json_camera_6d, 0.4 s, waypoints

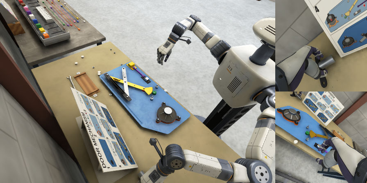R 177 -206 1041, -5 63 77, -77 46 -43, 26, tips 14 26 124, 24 67 125, 6 67 125, -10 40 66, -21 39 60. L 41 412 696, -6 63 77, 78 -45 43, 48, tips 15 -15 124, 24 -78 125, 6 -79 125, -10 -40 66, -22 -39 60. Base. Camera 826, 6 -63 -77
{"right": {"position": [0.177, -0.206, 1.041], "rotation": [0.632, 0.619, -0.466, -0.773, 0.462, -0.434], "gripper": 0.026, "thumb": [0.014, 0.026, 0.124], "index": [0.024, 0.067, 0.125], "middle": [0.006, 0.067, 0.125], "ring": [-0.010, 0.040, 0.066], "little": [-0.021, 0.039, 0.060]}, "left": {"position": [0.041, 0.412, 0.696], "rotation": [-0.624, -0.626, 0.468, 0.779, -0.453, 0.433], "gripper": 0.048, "thumb": [0.015, -0.015, 0.124], "index": [0.024, -0.078, 0.125], "middle": [0.006, -0.079, 0.125], "ring": [-0.010, -0.040, 0.066], "little": [-0.022, -0.039, 0.060]}, "base": [0.000, 0.000, 0.000]}

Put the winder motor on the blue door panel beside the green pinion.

{"right": {"position": [0.177, -0.207, 1.041], "rotation": [0.632, 0.619, -0.466, -0.773, 0.462, -0.435], "gripper": 0.027, "thumb": [0.014, 0.025, 0.124], "index": [0.024, 0.068, 0.126], "middle": [0.006, 0.067, 0.125], "ring": [-0.010, 0.040, 0.066], "little": [-0.021, 0.039, 0.060]}, "left": {"position": [0.042, 0.419, 0.704], "rotation": [-0.624, -0.626, 0.468, 0.779, -0.454, 0.433], "gripper": 0.048, "thumb": [0.015, -0.015, 0.124], "index": [0.024, -0.078, 0.125], "middle": [0.006, -0.079, 0.125], "ring": [-0.010, -0.040, 0.066], "little": [-0.021, -0.039, 0.059]}, "base": [0.000, 0.000, 0.000]}
